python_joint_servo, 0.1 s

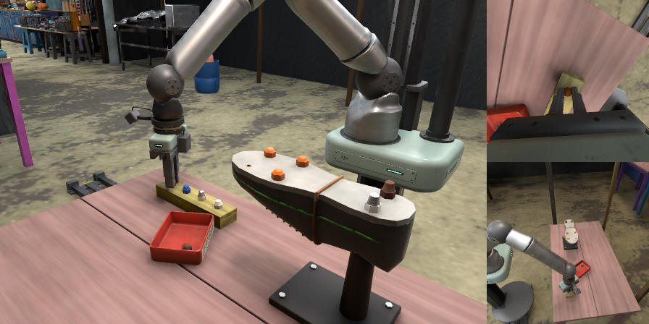R joints 36 44 14 91 -14 47 -135, 555 -251 43, 0 0 -100, -88 -48 0, 15. Torso joints 450. Base. Camera 1050 372 430, -71 -59 -40, -64 77 2
arm.servo_j([0.627, 0.773, 0.249, 1.584, -0.236, 0.815, -2.352])
arm.gripper.move(0.015)
torso.move(0.450)
base.move(0.000, 0.000, 0.000)

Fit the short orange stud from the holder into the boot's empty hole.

arm.servo_j([0.628, 0.761, 0.252, 1.587, -0.234, 0.824, -2.352])
arm.gripper.move(0.000)
